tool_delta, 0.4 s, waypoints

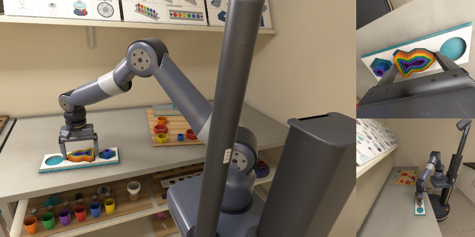R -344 526 713, 0 100 0, -95 0 -30, 102. Base. Camera 558, 3 44 90, 100 -7 0

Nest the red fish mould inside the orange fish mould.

R497490469500499503500 B500500500
